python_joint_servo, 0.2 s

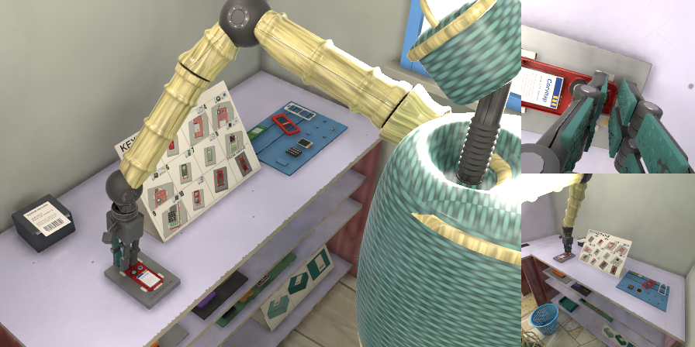R joints 111 13 30 92 -55 -31 -22, 793 -61 52, 6 13 -99, 94 -33 1, 13. Torso joints 742. Camera 111 826 1264, 26 -71 -65, -94 -34 1
arm.servo_j([1.934, 0.227, 0.524, 1.597, -0.956, -0.540, -0.389])
arm.gripper.move(0.013)
torso.move(0.742)

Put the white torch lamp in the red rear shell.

arm.servo_j([1.929, 0.230, 0.531, 1.595, -0.954, -0.541, -0.399])
arm.gripper.move(0.010)
